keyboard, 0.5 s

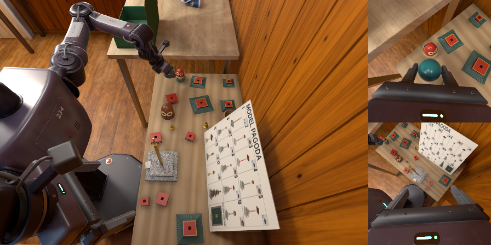R -140 351 73, 33 89 32, 67 2 -74, 110. L -85 708 751, 36 87 34, 68 0 -73, 60. Base. Camera 819, -1 85 52, 100 1 0

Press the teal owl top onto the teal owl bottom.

R> s1 L> d43 f3 w40 k1 x16
